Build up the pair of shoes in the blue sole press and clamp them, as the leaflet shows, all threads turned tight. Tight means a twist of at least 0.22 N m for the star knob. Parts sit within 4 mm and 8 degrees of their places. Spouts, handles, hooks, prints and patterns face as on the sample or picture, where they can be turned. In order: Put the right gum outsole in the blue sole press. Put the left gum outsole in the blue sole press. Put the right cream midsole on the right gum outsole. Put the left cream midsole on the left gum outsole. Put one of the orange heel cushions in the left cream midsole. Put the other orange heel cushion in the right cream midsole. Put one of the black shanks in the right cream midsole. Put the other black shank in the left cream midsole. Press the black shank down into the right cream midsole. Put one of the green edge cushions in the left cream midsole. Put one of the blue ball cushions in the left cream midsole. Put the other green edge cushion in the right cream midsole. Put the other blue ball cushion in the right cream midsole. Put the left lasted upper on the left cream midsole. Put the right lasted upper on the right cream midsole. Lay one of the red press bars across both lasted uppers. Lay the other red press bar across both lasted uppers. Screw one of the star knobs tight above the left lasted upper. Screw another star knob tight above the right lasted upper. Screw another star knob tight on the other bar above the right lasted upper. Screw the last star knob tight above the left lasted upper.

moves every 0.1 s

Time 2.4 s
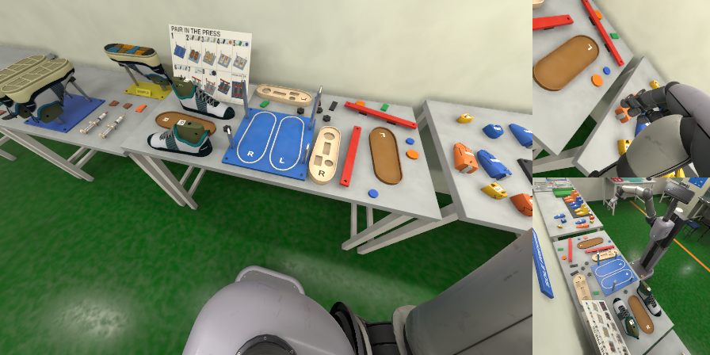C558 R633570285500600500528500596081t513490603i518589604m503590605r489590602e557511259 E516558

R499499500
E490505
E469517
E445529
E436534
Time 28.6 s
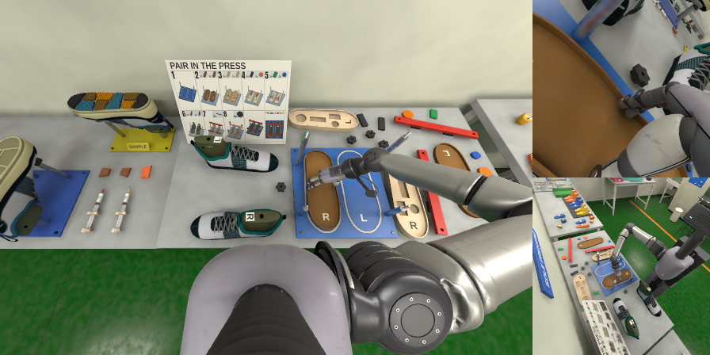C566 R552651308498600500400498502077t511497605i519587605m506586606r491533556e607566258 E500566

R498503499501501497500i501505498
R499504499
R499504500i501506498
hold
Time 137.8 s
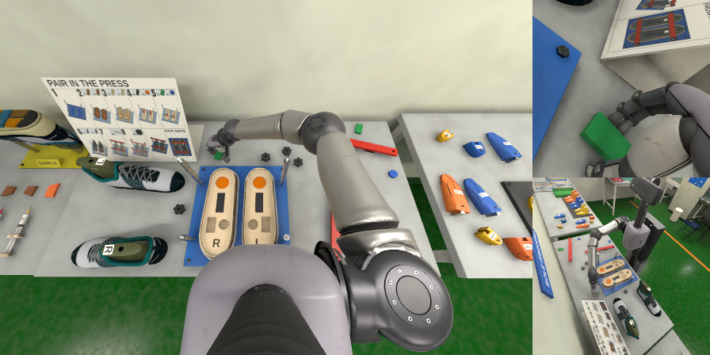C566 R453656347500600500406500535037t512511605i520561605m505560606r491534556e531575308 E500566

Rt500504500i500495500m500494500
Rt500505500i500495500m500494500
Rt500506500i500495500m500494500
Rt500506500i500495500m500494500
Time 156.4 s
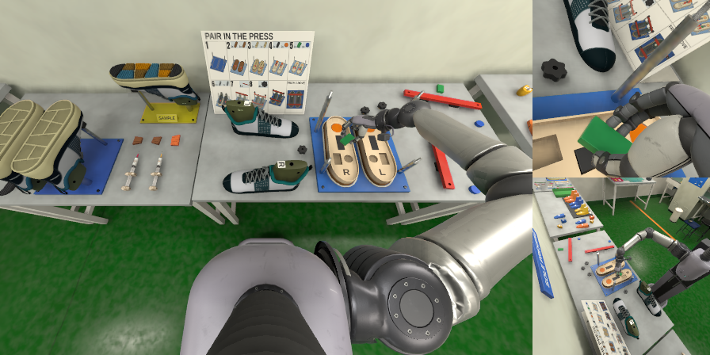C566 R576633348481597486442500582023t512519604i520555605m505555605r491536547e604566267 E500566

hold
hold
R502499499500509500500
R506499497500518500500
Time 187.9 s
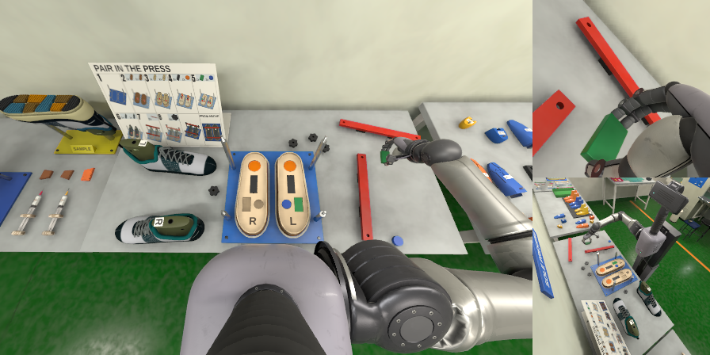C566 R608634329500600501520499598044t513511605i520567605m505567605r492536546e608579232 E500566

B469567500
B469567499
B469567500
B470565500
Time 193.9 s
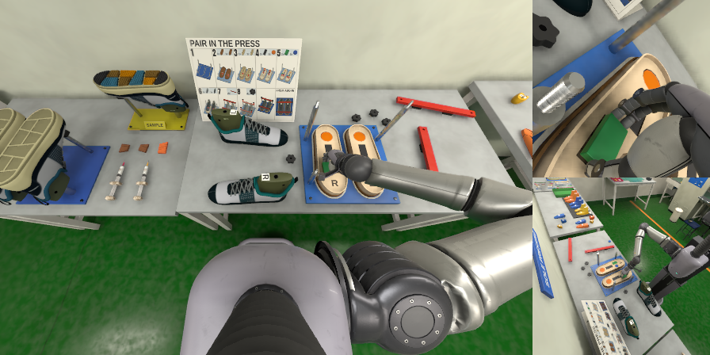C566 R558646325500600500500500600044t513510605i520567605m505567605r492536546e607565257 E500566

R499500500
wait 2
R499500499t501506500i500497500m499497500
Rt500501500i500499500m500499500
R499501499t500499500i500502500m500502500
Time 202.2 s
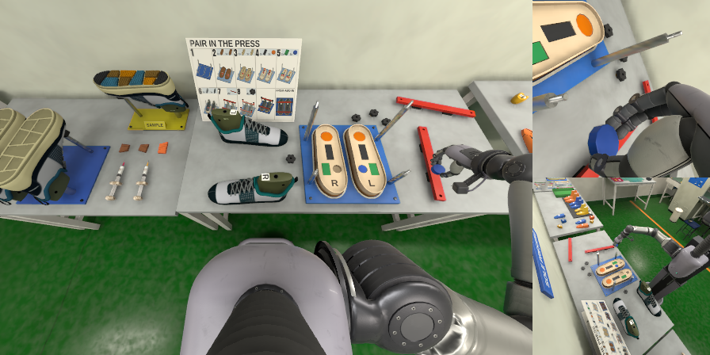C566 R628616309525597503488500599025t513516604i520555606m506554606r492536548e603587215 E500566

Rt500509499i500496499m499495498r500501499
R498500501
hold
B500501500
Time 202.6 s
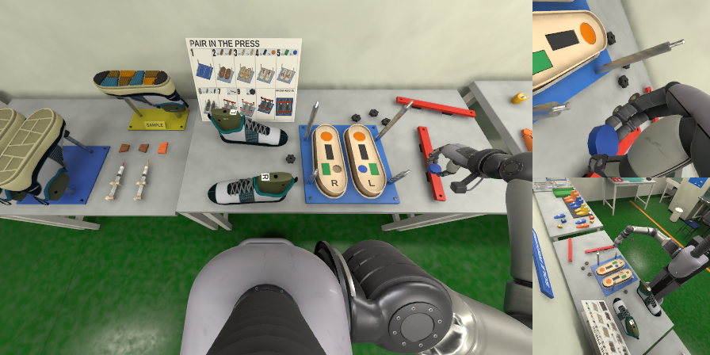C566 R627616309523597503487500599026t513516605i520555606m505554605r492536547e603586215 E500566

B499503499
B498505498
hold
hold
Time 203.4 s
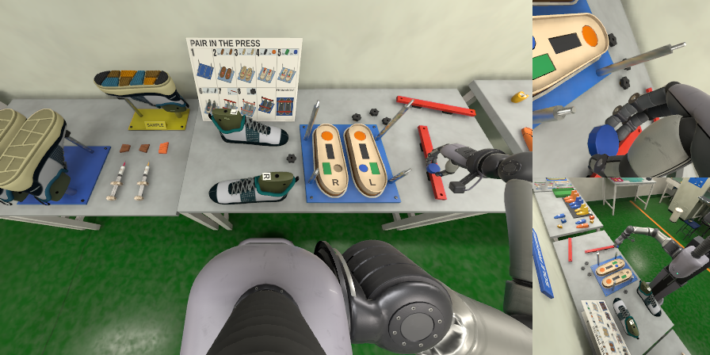C566 R625616310523597503486500599026t513516605i520555606m505554605r492537547e603586215 E500566

R439508516500496500500
R429511519500496500500
R425515521500496500500t501511498i499495498
R424518521500496500500t501512498e510490526
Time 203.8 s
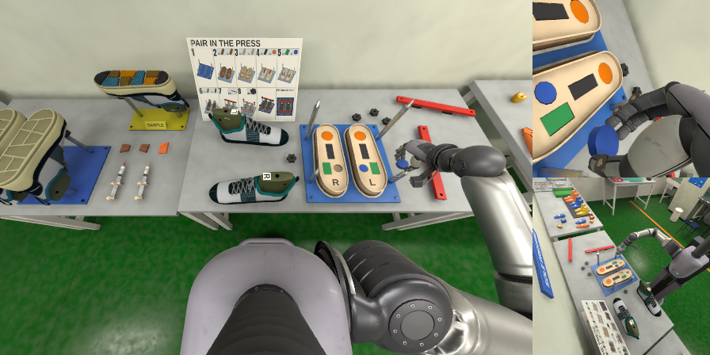C566 R604620316523597504482500598026t513516605i520555605m505554605r492537547e605584218 E500566

R425523520500496500500t501513497i499494498m500494498
R428527519500496500500
R435534517500496501500
R445540515500496501500
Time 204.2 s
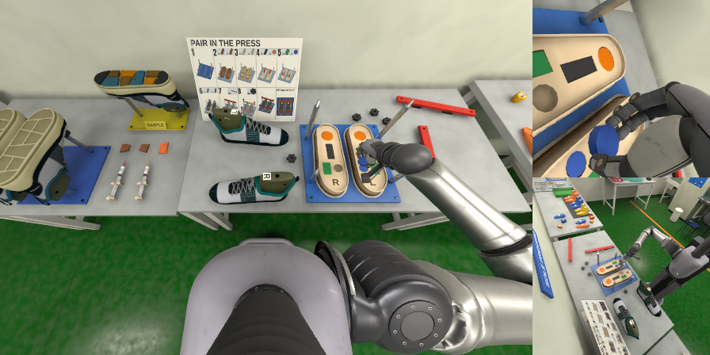C566 R580629323524597505477501597025t513516604i520555605m505554605r492537547e609577232 E500566

R462542510
R478538505
R491526501501499501500
Rt500510498i499495499m500495498
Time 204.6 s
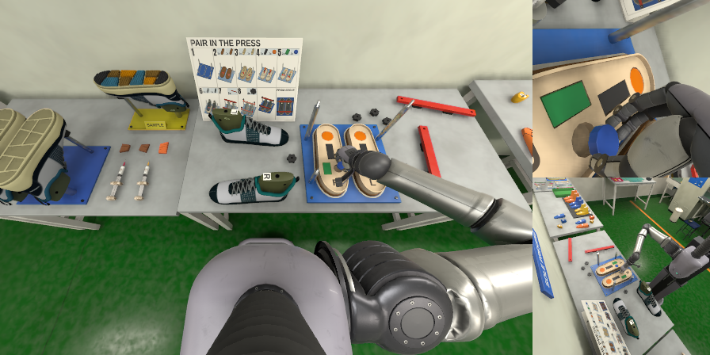C566 R570642325523597506475500597025t513516604i520555605m505554605r492537547e609570246 E500566

Rt500509499i499496499
R499499500500500500500
Rm500496499
hold
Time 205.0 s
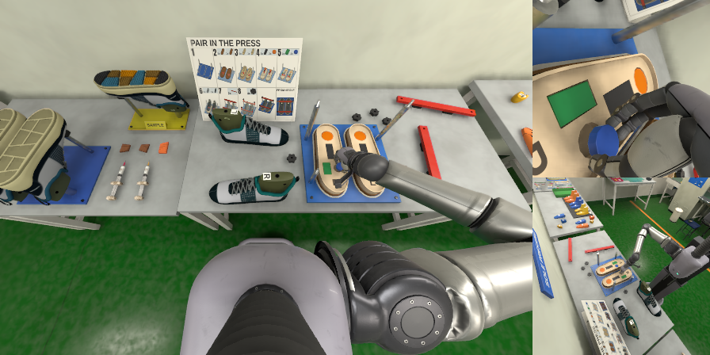C566 R570643326522597506474500597026t513516605i520555605m505553605r492537547e609570247 E500566

R499500501
R499503502
R498506503
R498508503
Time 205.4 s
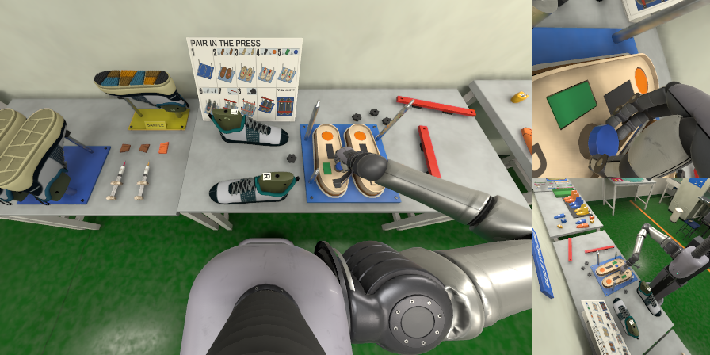C566 R570644326523597506474500597026t513516605i520555605m505554606r492537547e609570248 E500566

R498508502
hold
hold
hold
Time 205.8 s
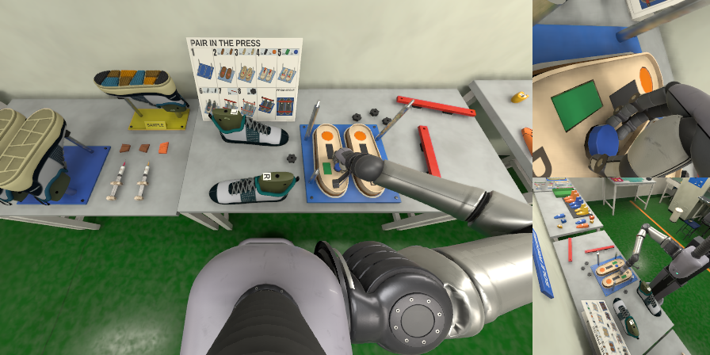C566 R569646327522597506474500597026t513516605i520555605m505554606r492537547e609569250 E500566

R499500500
hold
R499500500t500507499i500497500m500496499
R499500499t500502500i500499500m500499500
R499501499t500499500i500501500m500501500
Rt500498500i500502500m500502500
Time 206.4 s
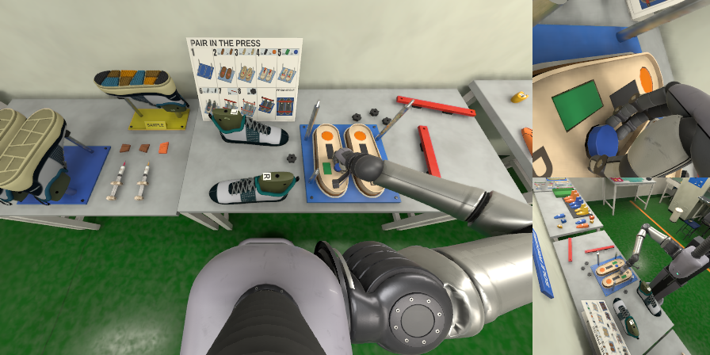C566 R569646327522597506474500597028t513515605i520555605m505554606r492537547e609569250 E500566

Rt500497500i500504500m500504500
Rt500496500i500505500m500505500
R499499500i500509500m500508499r500499504
R499490500t500500499i500510500r500497505
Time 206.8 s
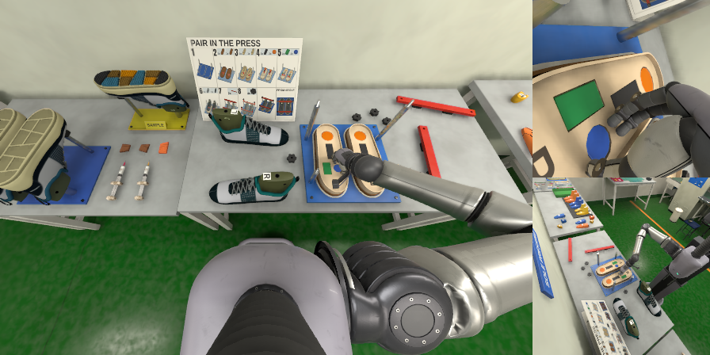C566 R569646327522597506474500597036t512511605i520559605m505560606r492536547e609569250 E500566

R498479501t500504499i500509500r500498505
R494463504499501502500t500504500i500502500r500499504
R486452508499503504500i500499500r500500504
R472446515498505506500i500497500
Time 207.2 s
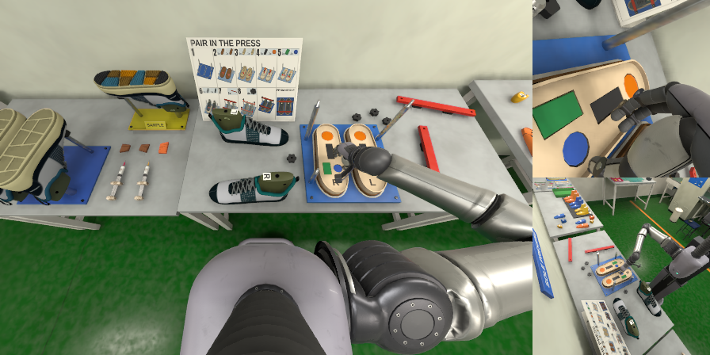C566 R568636328520598505476500597038t513514604i520566605m505564605r492534554e609569247 E500566

R457447522498506508500
R445453529498507509500
R438461533498507510500
R434469535498507511500
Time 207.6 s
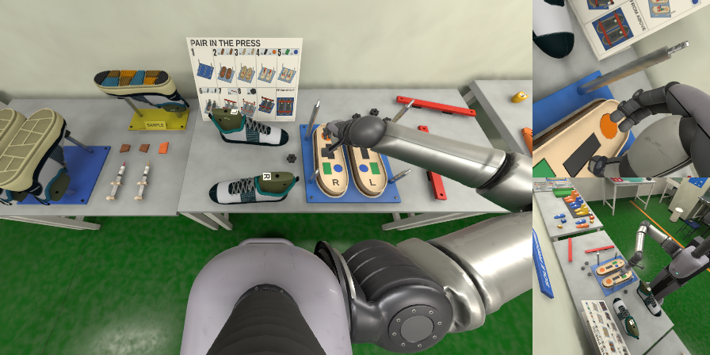C566 R551620336511599502483500599037t513515605i520564605m505564605r492534555e604556263 E500566

R432475536499508512500e460469559
R431480536499508512500e456478555
R430484536499508512500e452485552
R429487536499508512500e449490548
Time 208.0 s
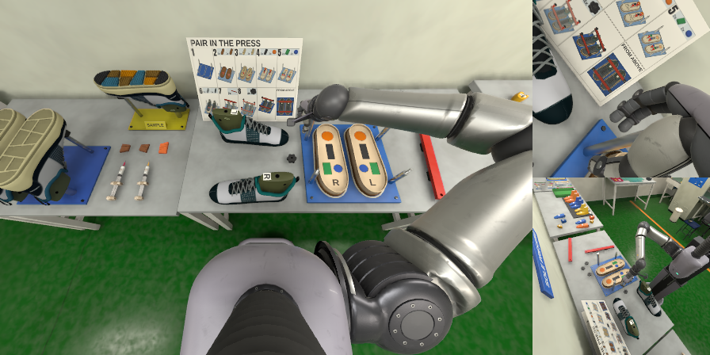C566 R528612349497600499493500600037t513515605i520564605m505564605r492534555e590547283 E500566

R429490536500508512500e447496544
R428493536501508512500e445502540
R430496536501508512500e445507535
R434499533501508513500e448510529
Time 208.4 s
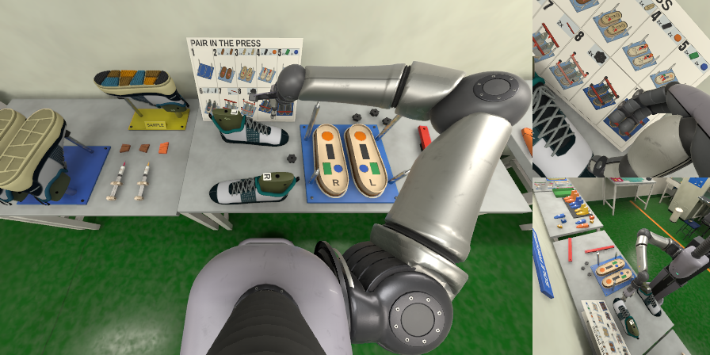C566 R504610362484599500503500600037t513515605i520564605m505564605r492534555e572546297 E500566

R443502529501508512500e454513523
R463503518501506509500
R482502509
hold
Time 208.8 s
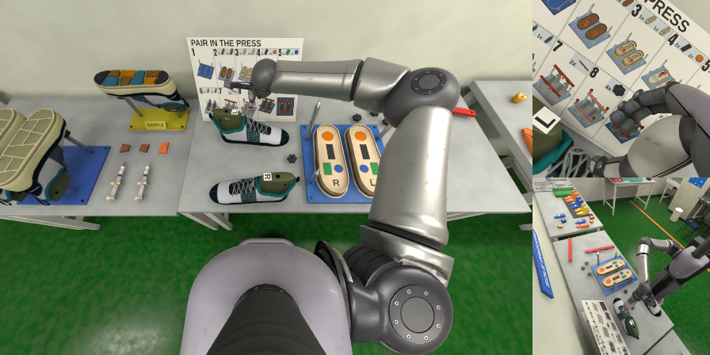C566 R489611370472596502510501599037t513515605i520564605m505564605r492534555e560550303 E500566

hold
hold
hold
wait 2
R501499499
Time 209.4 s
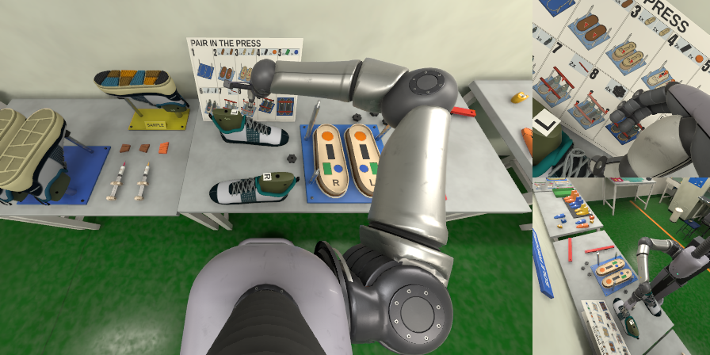C566 R489611370472596502510500599037t513515605i520564605m505564605r492534555e559550304 E500566

hold
hold
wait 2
Rt500499500i500501501
Rt500494501i500508502m500504501r500499504
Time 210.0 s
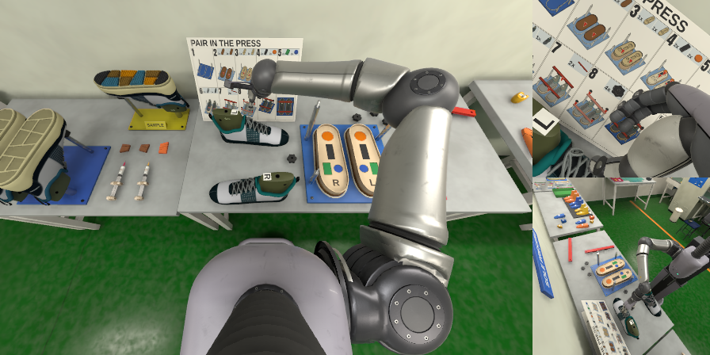C566 R489611370472596502510500599038t513514605i520565606m505564605r492534555e560550304 E500566

Rt500485501i499514501m500512501r499500521
Rt500479499i498520499m499520501r498522542
Rt500481497i498518497m499521499r498546542
Rt500488498m499514499r499554524
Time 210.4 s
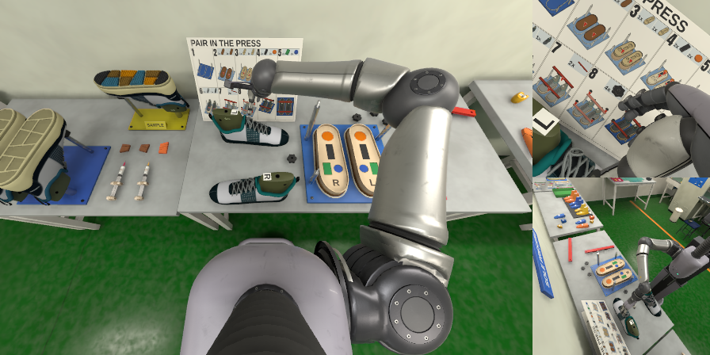C566 R489611370472596502510500599080t512493604i518587605m504586606r490563602e560550304 E500566

Rr500532506
Rr500515498
Rr500507499
hold
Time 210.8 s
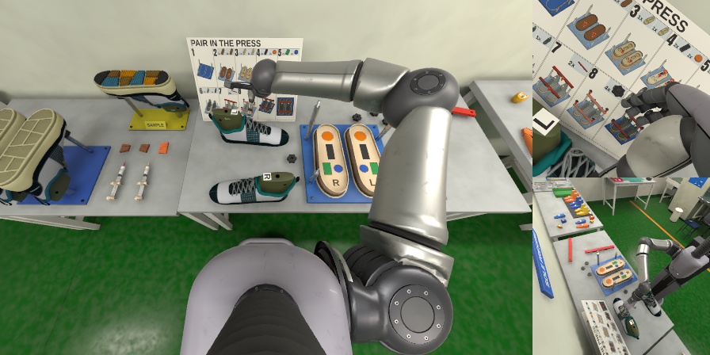C566 R489611370472596502510500599081t512490603i518589604m504589606r490588602e560550304 E500566

hold
Rr500501500
hold
R498503499
R494516499
R489531500501501500500
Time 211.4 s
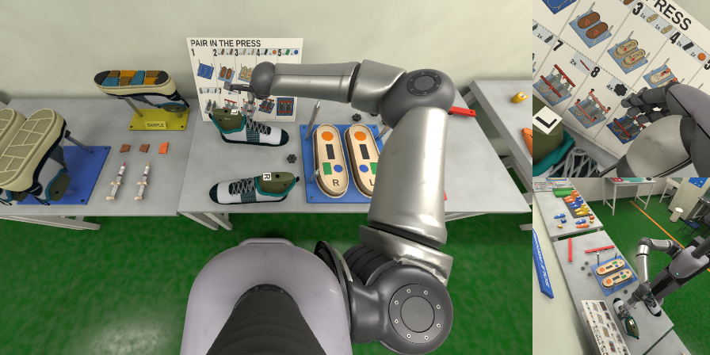C566 R488614370472596502510500599081t512490603i518589604m504589606r490590602e559551304 E500566

R485543500
R484549501e482528509
R485548501
R487544501
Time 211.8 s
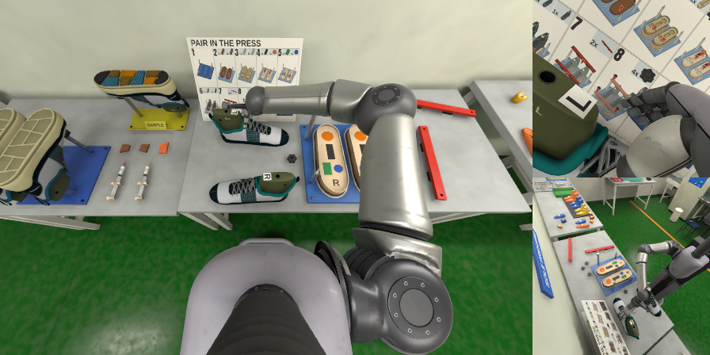C566 R483630371472596503511500599081t512490603i518589604m504589606r490590602e553559307 E500566

R489535500
R491527499
R494519499
R496513500
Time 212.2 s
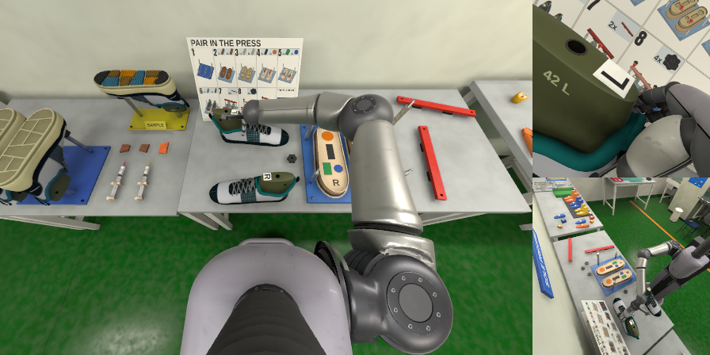C566 R480639371472596503511500599081t512490603i518589604m504589606r490590602e548565308 E500566

R497507500
hold
hold
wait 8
Rt500507501i500494501m500497499r500497500
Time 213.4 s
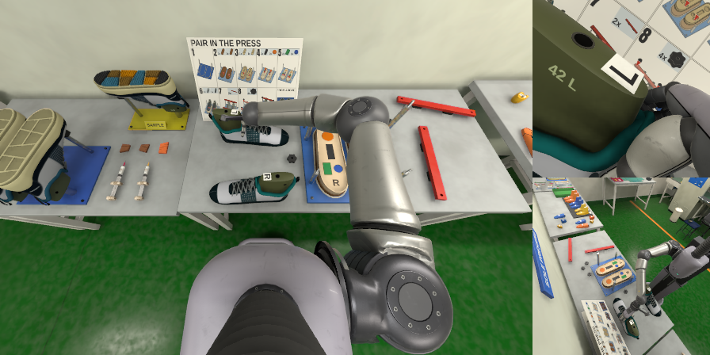C566 R480641371472596504511500599081t512490603i518589604m504589606r490590602e547567308 E500566

Rt500509501i500490501m500495499r500495500
Rt500508501i500491501m500495500
Rt500506500i500493500m500494500r500496500
Rt500501500i500493500m500494500r500496500
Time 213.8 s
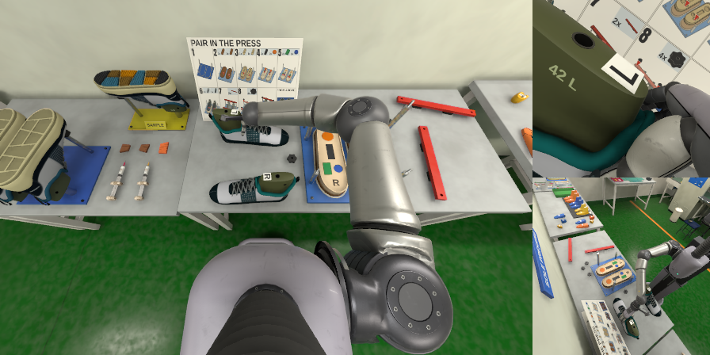C566 R480641371472596503511500599070t513498604i517578605m504582605r490584602e547567309 E500566

Ri500494500m500495500r500495500
Ri500493500m500494500r500495500
Ri500499500m500495500r500495500
Rm500495500r500495500
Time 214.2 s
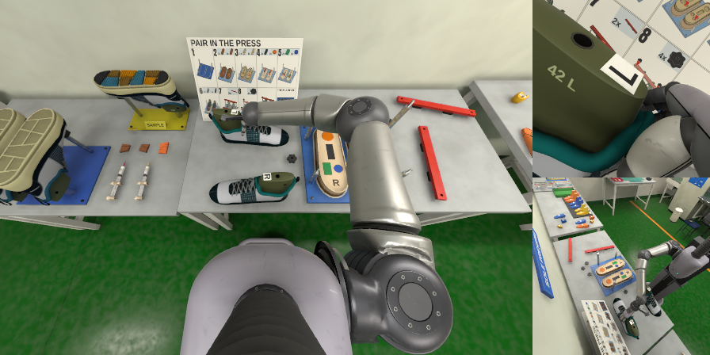C566 R480641371472596504511500599066t513496604i518574605m504576605r490579602e547567308 E500566

Rm500495500r500495500
Rm500495500r500495500
Rt500515501i500491500m500497500r500493500
Rt501531499i500483499m500493499r500497500
Rt503544494i500477497m500489498r500495500
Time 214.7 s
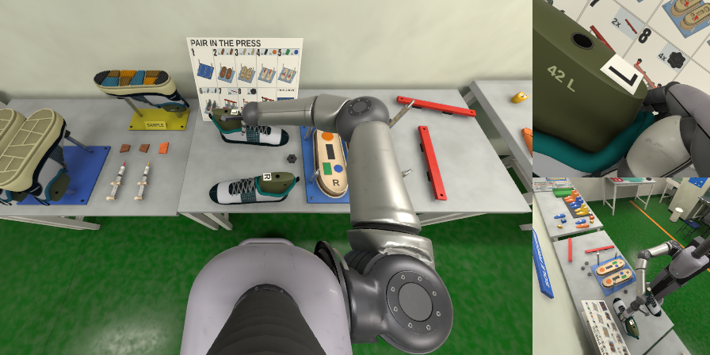C566 R480640371472596504511499599062t512499604i518573605m504573605r490574602e547567308 E500566

Rr500494500
R499495499t503543493i499476497m500487498
R499489499
R499479499
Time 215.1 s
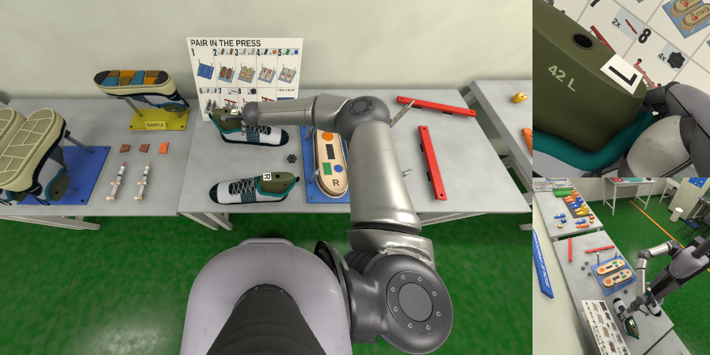C566 R480640371472596503511500599061t512500604i517573605m504573605r490574602e547566308 E500566

R500468499500501500500t504542493
R501452499501503500500e508476497
R503439498500505500500e509471496
R505431499500507500500
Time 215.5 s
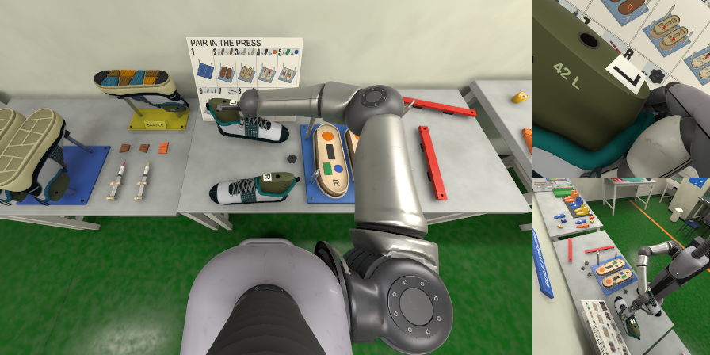C566 R480627371472596504514499599060t513500605i517573605m503573605r490573602e550559307 E500566

R507428498500508500500
R510429498500511500500
R513429498500513500500e506468490
R518431497500516500500
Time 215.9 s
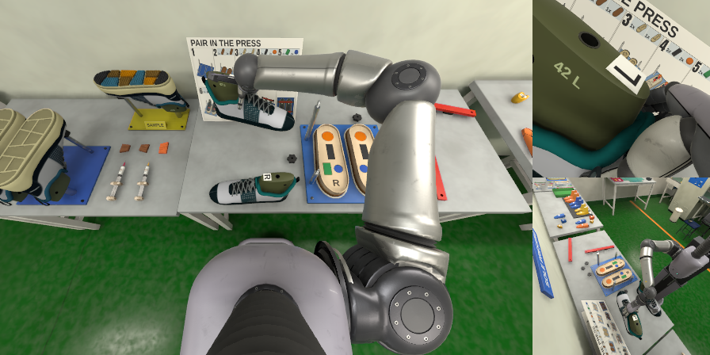C566 R483604371473596507526500597060t513500605i517573605m503572605r490573602e552547304 E500566

R522434497500519500500
R527440497500522500500t501542493
R528447497500523500500
R530458497500524500500e502483491
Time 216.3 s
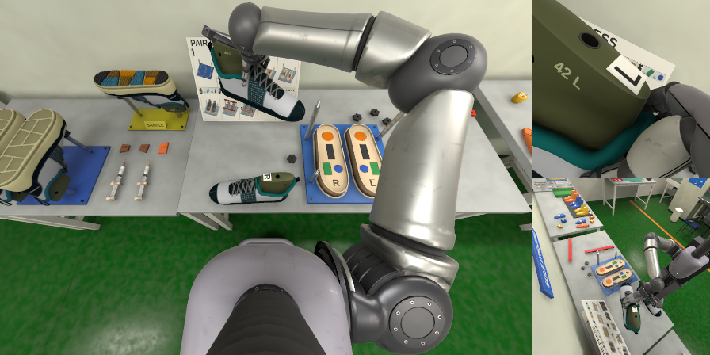C566 R492584370475596513548500588060t513500605i517573605m503572605r490573602e554537300 E500566

R530466498501524500500
R530475498501523499500
R528482498500521499500
R520489497500515500500
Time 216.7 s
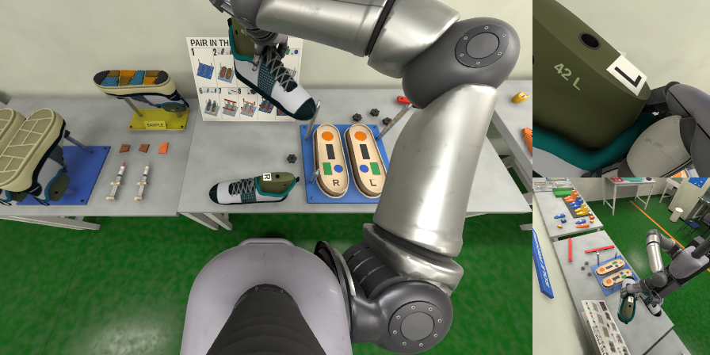C566 R502575370480596520570499572060t512500605i517573605m503573605r490573602e554532297 E500566

hold
hold
hold
hold
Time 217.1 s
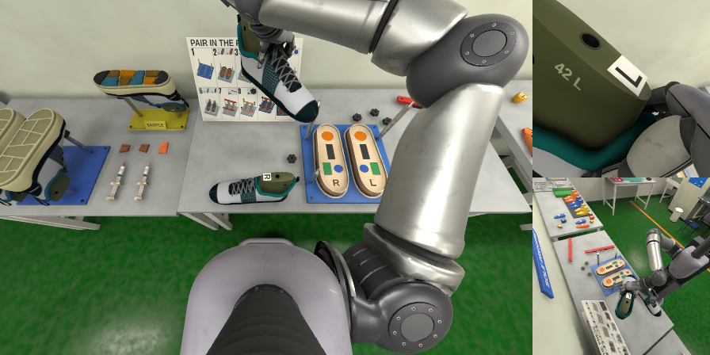C566 R505574370481596521575500566060t512500605i517573605m503573605r490573602e555532297 E500566

R499496498
hold
R499495497
hold
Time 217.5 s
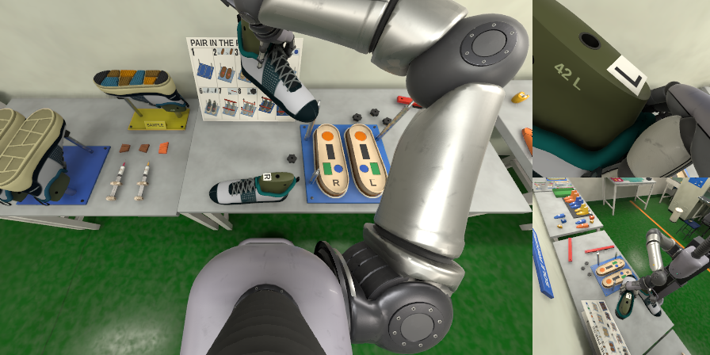C566 R505574370481596521575500567060t512500605i517573605m503573605r490573602e555532297 E500566

hold
R499496498
hold
hold
R499497498
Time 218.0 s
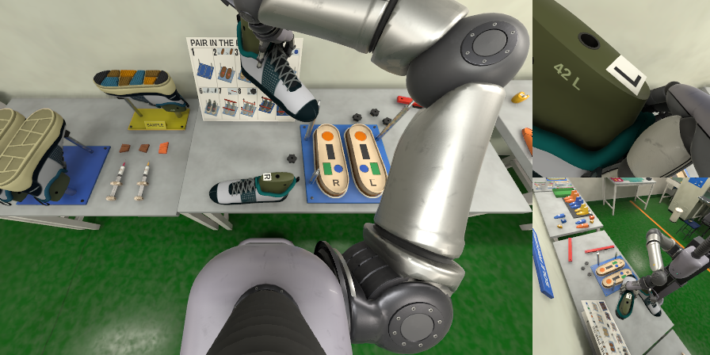C566 R505574370481596521575500567060t512500605i517573605m503573605r490573602e555532297 E500566

B498495500
B495485500
B491473500
B488461500
